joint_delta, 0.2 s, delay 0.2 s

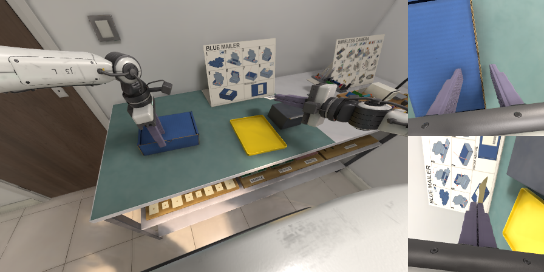R joints 75 104 -95 115 -4 1 4, 516 -458 1010, 92 20 -33, -34 2 -94, 0. L joints 109 13 -117 78 -63 67 -36, 513 31 932, 0 -11 -99, -100 5 0, 52. Torso joints 357. Base. Head -17 49. Camera 144 -23 1323, 63 -20 -75, -30 -95 0

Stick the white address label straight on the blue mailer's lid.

R513390494600520282490501 L507604531555484424444448 B500500500 E500500
